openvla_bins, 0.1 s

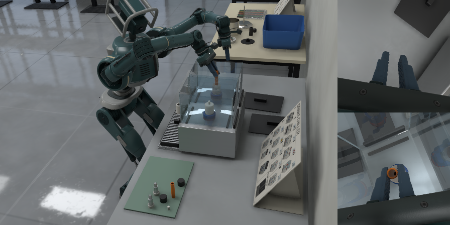R 235 -192 1833, 53 81 24, -44 51 -74, 15. L 335 -314 2106, 20 84 51, -3 52 -85, 18. Base. Camera 1158, -7 -83 -55

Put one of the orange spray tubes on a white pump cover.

128 128 128 128 128 128 92 128 128 128 128 128 128 41 128 128 128
